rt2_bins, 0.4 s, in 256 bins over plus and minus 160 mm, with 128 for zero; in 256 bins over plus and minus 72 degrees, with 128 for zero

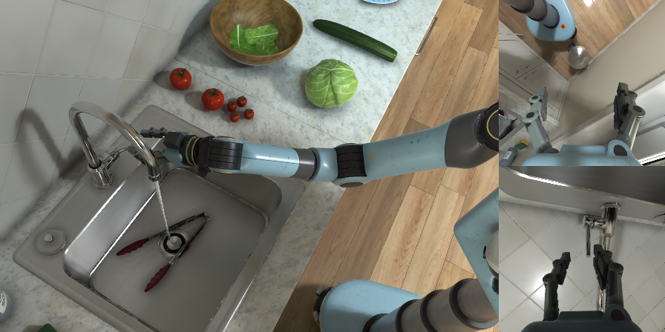R 718 -519 1049, 73 -55 -39, 55 82 -13, 42. L 267 331 1179, 0 0 -100, 0 100 0, 104. Camera 684 70 1915, -20 -47 -86, -96 26 8

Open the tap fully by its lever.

0 77 137 152 143 133 141 109 129 128 128 128 128 128 0
